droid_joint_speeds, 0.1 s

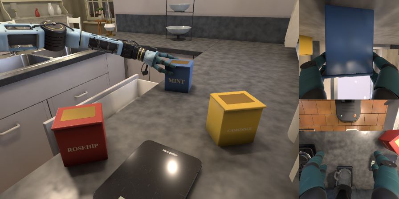R joints 130 3 -107 62 131 -98 -34, 475 14 1196, 0 0 -100, 0 100 0, 112, tips 19 -66 131, 19 66 131, -19 66 131, -19 -66 131. L joints 41 87 -65 41 13 29 -5, 482 814 1017, 91 30 -29, -31 95 -1, 88, tips 19 53 131, 19 -51 132, -19 -61 131, -19 51 132. Torso joints 701. Camera 834 44 1283, -47 75 -46, 85 52 -2

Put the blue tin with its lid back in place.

[0.00, -0.02, 0.00, -0.02, 0.00, -0.01, 0.00, 0.00, 0.000, 0.000, 0.000, 0.000, 0.000, 0.000, 0.000, 0.000, 0.000, 0.000, 0.000, 0.000, 0.01, -0.02, 0.00, -0.04, -0.03, 0.01, 0.02, 0.18, -0.002, 0.021, -0.001, 0.000, -0.027, -0.001, 0.000, -0.028, -0.003, 0.000, 0.021, 0.000, 0.000]
